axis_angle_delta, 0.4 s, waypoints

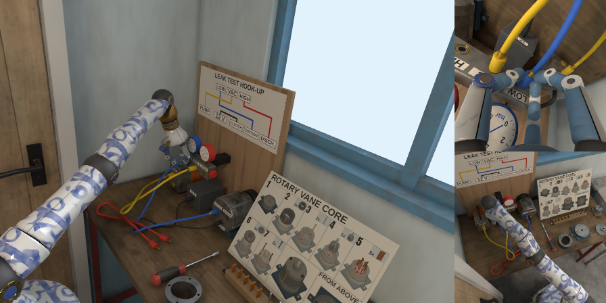R 715 159 987, 28 -13 -95, 13 99 -10, 12, tips 0 -18 146, 10 8 144, -2 11 141. Base. Camera -35 -638 1536, 72 56 -41, 65 -75 10

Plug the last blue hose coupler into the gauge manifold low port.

position: 0.1 -0.2 0.0; rotation: -0.07 0.97 0.22 0.5; gripper: 3.8; thumb: 0.0 -0.8 0.1; index: 1.1 0.4 0.2; middle: -2.3 0.7 0.6
base: 0.0 0.0 0.0
